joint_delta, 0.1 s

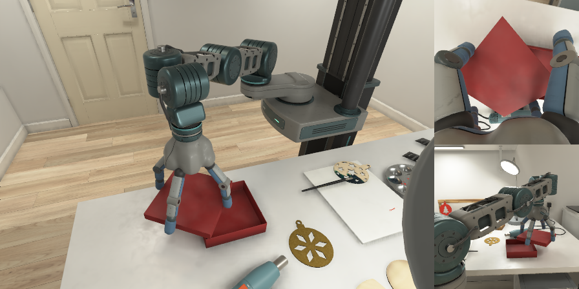R joints 5 -48 71 17 -67 89 -35, 552 385 856, 2 4 -100, -81 58 1, 151, tips 0 -84 157, 108 0 150, 0 86 158, -108 0 150. Torso joints 510. Camera 604 783 1287, -22 -77 -59, -96 28 -1

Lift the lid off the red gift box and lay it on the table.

R374700497505535494296485t500506501i500500500m500491502r500500500
